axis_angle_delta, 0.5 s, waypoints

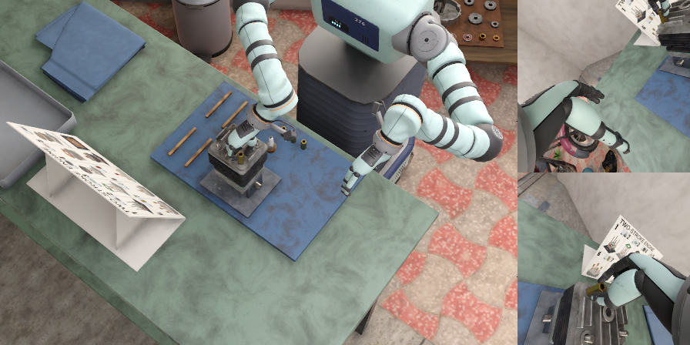R 639 36 244, 1 0 -100, 87 -50 1, 9, tips 12 25 104, 15 55 105, 5 38 58. L 539 307 286, 0 0 -100, -98 18 0, 81, tips 13 7 104, 17 -86 105, 3 -86 105. Base. Camera 1276 623 1719, -37 -31 -87, -62 79 -2

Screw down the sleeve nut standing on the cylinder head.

right position: 0.0 0.0 0.0; gripper: 0.0; thumb: -0.3 1.3 -0.1; index: 0.5 -1.3 -0.2; middle: 0.0 0.0 -0.1
left position: 0.0 0.0 0.0; gripper: 8.0; thumb: 0.0 0.0 0.0; index: 0.0 0.0 0.0; middle: 0.0 0.0 0.0
base: 0.0 0.0 0.0
